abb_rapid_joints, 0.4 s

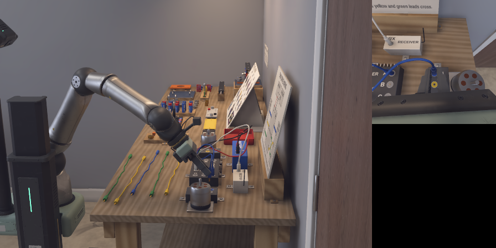R joints 108 26 -16 84 42 41 -62, -238 -618 93, -1 -65 -76, -99 -7 7, 11. Torso joints 330. Base. Camera -1801 -705 670, 96 9 -26, 9 -100 -2
MoveAbsJ [108.5,25.9,-16.5,84.5,42.0,41.0,-61.8], vmax, fine, tool0;
g_MoveTo 11.3;
Set_torso [329.7];
Set_base [0.0,0.0,0.0];

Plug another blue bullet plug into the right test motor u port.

MoveAbsJ [111.2,26.3,-13.2,88.1,49.6,35.8,-65.7], vmax, fine, tool0;
g_MoveTo 0.2;
Set_base [-0.2,0.1,0.0];
